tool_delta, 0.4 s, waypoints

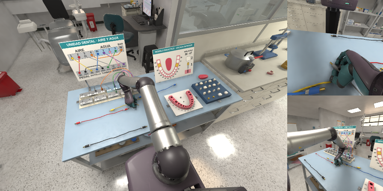R -59 788 552, 45 89 -1, -2 0 -100, 9, tips 18 30 106, 18 64 107, 6 44 74, -10 40 67, -22 39 60. Base. Camera 1604, 0 77 64, 100 0 0

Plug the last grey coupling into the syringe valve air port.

R499500502500500500493t499504500i500495500m500500500r500500500l500500500 B500500500
